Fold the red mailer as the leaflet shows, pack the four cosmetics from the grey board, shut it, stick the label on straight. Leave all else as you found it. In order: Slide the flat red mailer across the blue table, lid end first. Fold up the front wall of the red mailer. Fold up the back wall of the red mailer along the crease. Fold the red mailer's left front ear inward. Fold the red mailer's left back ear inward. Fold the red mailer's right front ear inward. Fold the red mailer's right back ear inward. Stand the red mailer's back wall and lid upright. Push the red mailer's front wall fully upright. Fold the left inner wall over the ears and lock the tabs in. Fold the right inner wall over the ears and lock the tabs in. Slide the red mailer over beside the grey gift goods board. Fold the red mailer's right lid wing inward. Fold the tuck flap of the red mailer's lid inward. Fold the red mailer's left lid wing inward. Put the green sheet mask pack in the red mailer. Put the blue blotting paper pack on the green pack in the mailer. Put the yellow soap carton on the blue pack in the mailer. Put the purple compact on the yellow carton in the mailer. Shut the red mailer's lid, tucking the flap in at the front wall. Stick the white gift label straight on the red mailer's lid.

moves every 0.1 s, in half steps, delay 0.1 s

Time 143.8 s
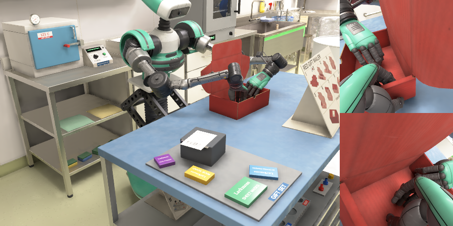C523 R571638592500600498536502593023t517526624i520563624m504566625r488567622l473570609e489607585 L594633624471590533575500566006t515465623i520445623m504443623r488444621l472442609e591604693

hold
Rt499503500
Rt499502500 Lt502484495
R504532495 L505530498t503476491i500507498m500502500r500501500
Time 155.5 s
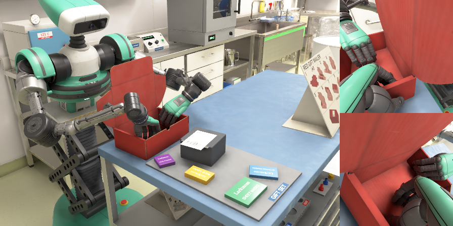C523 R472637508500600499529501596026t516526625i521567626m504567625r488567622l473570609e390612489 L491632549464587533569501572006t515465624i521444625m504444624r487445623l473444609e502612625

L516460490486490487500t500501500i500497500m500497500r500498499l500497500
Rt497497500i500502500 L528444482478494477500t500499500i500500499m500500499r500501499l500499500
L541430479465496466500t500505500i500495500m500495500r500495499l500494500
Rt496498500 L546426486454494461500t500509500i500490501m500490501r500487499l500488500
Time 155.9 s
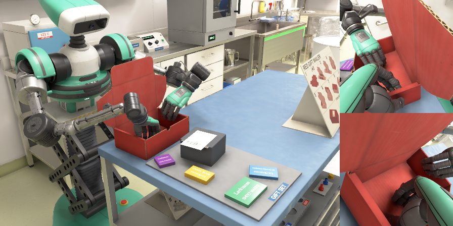C523 R472637508500600499529501596026t516526625i521568626m504567625r488567622l473570609e390612489 L494623547470593522563502577010t515467624i521441625m504441624r486442623l473441609e504609628

R500510500 L547444522455486468500i500489501m500489501r501487498l500488500
Rt496497500 L544470562464480483500i500493501m500493501r501491499l500491500
L537492587476478495500r501498500
Ri500501500 L530502598485476504500l500499500
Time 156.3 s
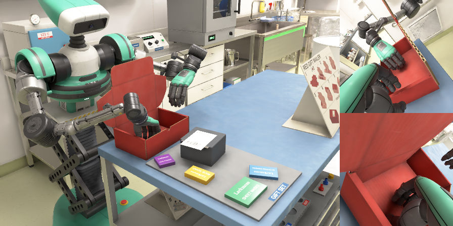C523 R472638508500600499529501596026t516527625i521568626m504567625r488567622l473570609e390612489 L503612548490599493559511580027t515474625i521432625m504432625r487430621l473430609e504606643

L520504586490478507500e458444633
L505504562493484506500e463432604
Rt498499500 L491504542497490503500e467448571
L488504536498492504500e467490547
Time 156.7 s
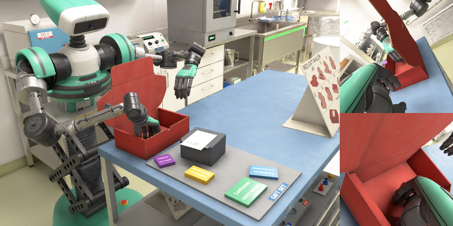C523 R472638508500600499529501596027t514525625i521568625m504567625r488567622l473570609e390612489 L508612566491598480544522587030t515476624i521431626m504431625r487430622l473428609e495596670

Rt499500499i501501500 L488502536498490504500
Rt499500500 L477504545498488504500
L446502559498482504500
L426502556499476502500
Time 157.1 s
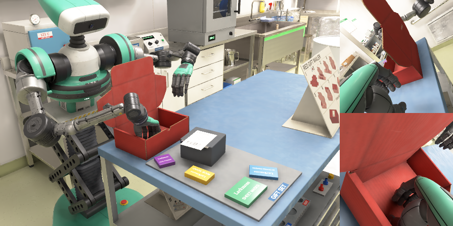C523 R472638508500600499529501596027t514525624i521568625m504567625r488567622l473570609e390612489 L504612576490597476536526590030t515476624i521431626m504430625r487430622l473428609e487602677

Rt499500500 L427502519502478501500
Ri500500501 L454500475
Rt500501500i500499501 L503502442502502501500
Rt501501500 L534504436500510500500
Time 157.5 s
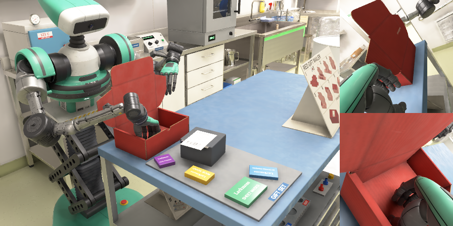C523 R472638508500600499529501596027t513525624i522568625m504567625r488567622l473570609e390612489 L491612580494596474523526594030t515476624i521431626m504430625r487430622l473428609e475614680

Ri499499500 L535504452500514500500
Ri499501500 L520502465500514500500
Rt501502500 L514502469500514500500e538436489
Ri500504501 L514504469500514500500e536430488
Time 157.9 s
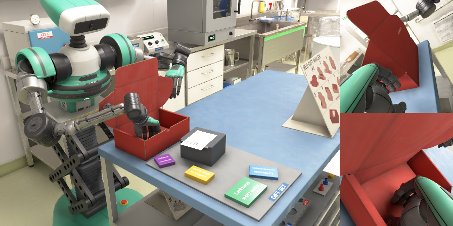C523 R473638508500600499529501596026t514525624i521565625m504567625r488567622l473570609e390612489 L497613570491597476531526591029t515476624i521431626m504432625r487430622l473428609e487601677

L516504470501514498500m499498500r501500500e533450482
Rt501501500i500504501 L518504471501516498500m499497500e530506459
Ri500504501 L513502462500526500500
Ri500505501 L507502451499534502500
